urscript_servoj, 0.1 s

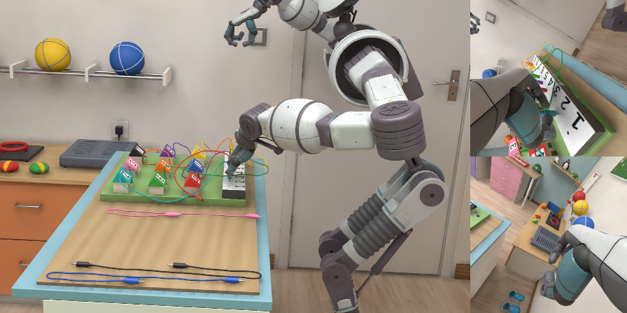R joints 157 94 -96 129 87 -85 34, 525 -449 401, 0 0 -100, 100 0 0, 8, tips 24 39 134, 26 79 135, 9 55 93. L joints -15 80 26 138 90 -39 -70, 483 286 93, 51 -4 -86, 6 100 -1, 5, tips 24 -40 133, 26 -77 135, 8 -54 96. Torso joints 406. Base. Camera 322 2113 688, 8 -96 -28, -99 -9 5
servoj([2.7394, 1.6453, -1.6814, 2.2434, 1.5110, -1.4888, 0.6010]) # right
rq_move(239) # right
set_thumb([0.024, 0.039, 0.134]) # right
set_index([0.026, 0.079, 0.135]) # right
set_middle([0.009, 0.055, 0.093]) # right
servoj([-0.2532, 1.4008, 0.4566, 2.4135, 1.5760, -0.6802, -1.2255]) # left
rq_move(243) # left
set_thumb([0.024, -0.040, 0.133]) # left
set_index([0.026, -0.077, 0.135]) # left
set_middle([0.008, -0.054, 0.096]) # left
set_torso([0.406])
set_base([0.000, 0.000, 0.0000])

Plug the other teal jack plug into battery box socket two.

rq_move(238) # right
set_thumb([0.024, 0.038, 0.133]) # right
set_index([0.026, 0.078, 0.136]) # right
set_middle([0.009, 0.054, 0.093]) # right
servoj([-0.2341, 1.3989, 0.4884, 2.4205, 1.5993, -0.7195, -1.2087]) # left
set_middle([0.008, -0.055, 0.096]) # left
set_base([0.000, 0.000, -0.0001])
